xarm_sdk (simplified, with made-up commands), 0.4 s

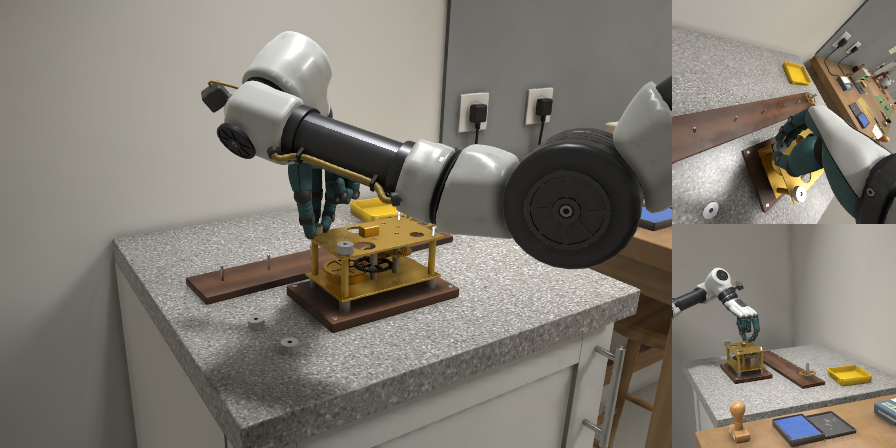R 573 -327 974, 0 1 -100, 14 -99 -1, 14, tips 16 33 124, 24 62 125, 6 61 125, -10 40 64, -21 39 58. Base. Camera 198 306 1227, 45 -83 -32, -88 -48 0
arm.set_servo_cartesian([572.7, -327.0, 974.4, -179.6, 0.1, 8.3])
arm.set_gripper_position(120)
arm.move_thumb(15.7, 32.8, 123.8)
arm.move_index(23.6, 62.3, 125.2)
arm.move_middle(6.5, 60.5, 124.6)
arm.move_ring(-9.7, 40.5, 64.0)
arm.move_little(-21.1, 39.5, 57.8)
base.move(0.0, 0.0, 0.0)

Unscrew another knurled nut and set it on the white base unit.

arm.set_servo_cartesian([572.4, -329.1, 974.6, -179.8, 0.0, 63.7])
arm.set_gripper_position(0)
arm.move_thumb(15.5, 40.6, 121.7)
arm.move_index(23.4, 58.4, 124.4)
arm.move_middle(6.5, 58.5, 123.6)
arm.move_ring(-9.6, 40.4, 59.8)
arm.move_little(-20.3, 40.5, 54.3)
